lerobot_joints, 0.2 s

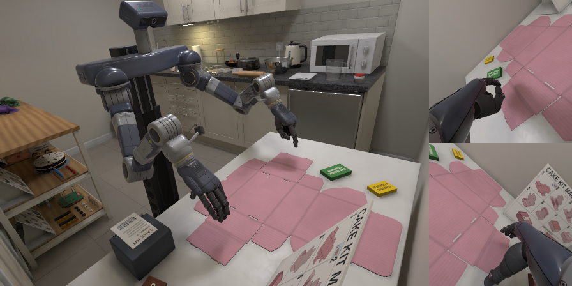R joints 24 52 -17 78 20 -94 -5, 611 -294 96, -6 0 -100, 100 5 -6, 96, tips 15 -12 123, 21 106 124, 4 106 125, -13 107 122, -28 104 102. L joints 28 59 -50 83 34 -87 22, 609 165 93, -4 1 -100, -99 11 4, 0, tips 33 -78 95, 29 -110 121, 5 -41 64, -10 -38 58, -22 -37 54. Torso joints 553. Base. Camera 1000 -652 546, -61 65 -45, 76 64 -11
{"right_j1.pos": 24.2, "right_j2.pos": 51.9, "right_j3.pos": -16.6, "right_j4.pos": 78.2, "right_j5.pos": 20.3, "right_j6.pos": -94.3, "right_j7.pos": -4.9, "right_grip.pos": 100, "right_thumb_x.pos": 14.9, "right_thumb_y.pos": -12.1, "right_thumb_z.pos": 123.0, "right_index_x.pos": 21.1, "right_index_y.pos": 105.7, "right_index_z.pos": 124.2, "right_middle_x.pos": 4.0, "right_middle_y.pos": 106.3, "right_middle_z.pos": 125.3, "right_ring_x.pos": -12.5, "right_ring_y.pos": 106.7, "right_ring_z.pos": 121.6, "right_little_x.pos": -28.1, "right_little_y.pos": 104.4, "right_little_z.pos": 102.2, "left_j1.pos": 27.9, "left_j2.pos": 59.5, "left_j3.pos": -50.2, "left_j4.pos": 82.9, "left_j5.pos": 34.4, "left_j6.pos": -87.3, "left_j7.pos": 22.5, "left_grip.pos": 0, "left_thumb_x.pos": 32.8, "left_thumb_y.pos": -78.4, "left_thumb_z.pos": 94.7, "left_index_x.pos": 28.7, "left_index_y.pos": -109.9, "left_index_z.pos": 120.9, "left_middle_x.pos": 5.0, "left_middle_y.pos": -40.6, "left_middle_z.pos": 63.6, "left_ring_x.pos": -10.1, "left_ring_y.pos": -37.6, "left_ring_z.pos": 58.3, "left_little_x.pos": -22.2, "left_little_y.pos": -37.4, "left_little_z.pos": 54.4, "t1.pos": 552.8, "forward.pos": 0.0, "left.pos": 0.0, "turn_left.pos": 0.0}

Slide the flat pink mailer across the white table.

{"right_j1.pos": 21.1, "right_j2.pos": 56.9, "right_j3.pos": -16.9, "right_j4.pos": 64.8, "right_j5.pos": 18.6, "right_j6.pos": -87.9, "right_j7.pos": -4.0, "right_grip.pos": 100, "right_thumb_x.pos": 14.9, "right_thumb_y.pos": -12.0, "right_thumb_z.pos": 123.1, "right_index_x.pos": 21.1, "right_index_y.pos": 105.6, "right_index_z.pos": 124.3, "right_middle_x.pos": 3.9, "right_middle_y.pos": 106.3, "right_middle_z.pos": 125.3, "right_ring_x.pos": -12.6, "right_ring_y.pos": 106.7, "right_ring_z.pos": 121.6, "right_little_x.pos": -28.2, "right_little_y.pos": 104.3, "right_little_z.pos": 102.2, "left_j1.pos": 24.0, "left_j2.pos": 61.8, "left_j3.pos": -49.0, "left_j4.pos": 70.6, "left_j5.pos": 35.3, "left_j6.pos": -80.3, "left_j7.pos": 17.7, "left_grip.pos": 0, "left_thumb_x.pos": 32.5, "left_thumb_y.pos": -78.7, "left_thumb_z.pos": 94.8, "left_index_x.pos": 28.8, "left_index_y.pos": -109.7, "left_index_z.pos": 121.0, "left_middle_x.pos": 5.1, "left_middle_y.pos": -40.6, "left_middle_z.pos": 63.5, "left_ring_x.pos": -10.2, "left_ring_y.pos": -37.7, "left_ring_z.pos": 58.3, "left_little_x.pos": -22.0, "left_little_y.pos": -38.0, "left_little_z.pos": 54.8, "t1.pos": 552.9, "forward.pos": 0.1, "left.pos": 0.1, "turn_left.pos": 0.0}
